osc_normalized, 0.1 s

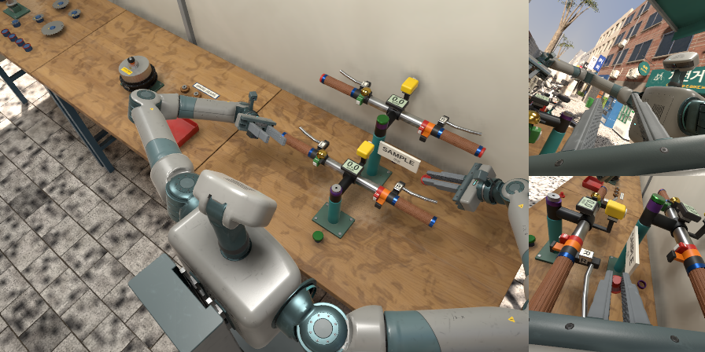R 662 -133 216, 0 85 -53, 97 14 21, 15. L 411 269 293, -21 -91 36, -74 39 55, 50. Base. Camera -108 -372 1279, 34 47 -82, 73 -68 -9

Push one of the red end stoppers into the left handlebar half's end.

[-0.087, 0.108, 0.069, 0.060, -0.069, 0.070, 1.00, -0.016, -0.043, 0.023, -0.023, 0.007, -0.017, 0.21, 0.000, 0.000, 0.000]
